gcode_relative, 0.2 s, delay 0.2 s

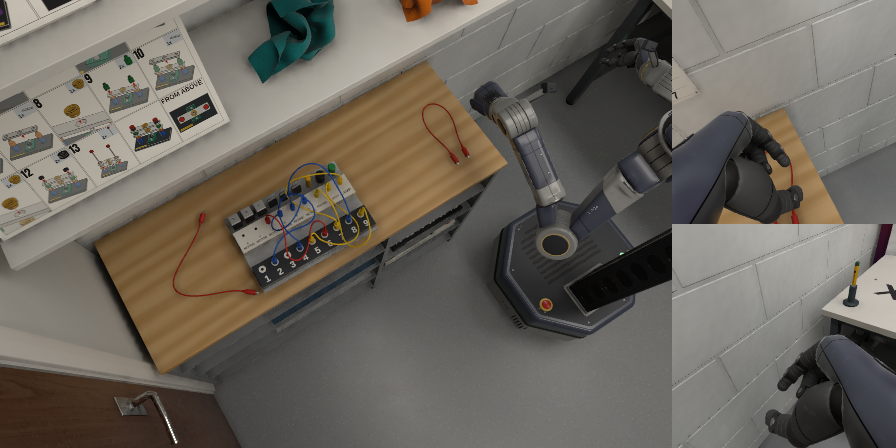R 403 -60 212, 63 26 -74, 41 -91 3, 12, tips 15 28 124, 15 66 125, 7 44 74, -10 40 66, -21 39 59. L 427 302 228, -1 -37 -93, -100 2 0, 12, tips 15 -28 125, 15 -66 125, 7 -43 74, -10 -40 66, -22 -39 59. Base. Camera 17 1034 1444, 27 -17 -95, -52 -86 1

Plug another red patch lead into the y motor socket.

T1 G91 G1 X0.0 Y0.0 Z0.0 A0.0 B0.0 C0.0 S11.7
T2 G91 G1 X1.0 Y2.2 Z-10.6 A5.1 B0.7 C6.2 S11.9
